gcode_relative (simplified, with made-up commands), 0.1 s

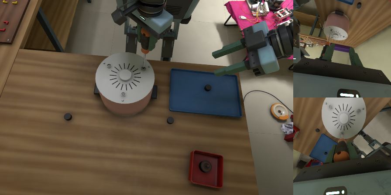R 344 -26 282, 0 0 -100, -63 -77 0, 33. L 425 166 324, 1 -71 -71, 100 1 1, 46. Base. Camera 718 -32 730, -40 4 -92, -7 100 7

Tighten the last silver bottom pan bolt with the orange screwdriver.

T1 G91 G1 X0.0 Y0.0 Z2.8 A0.0 B0.0 C3.8 S0.0
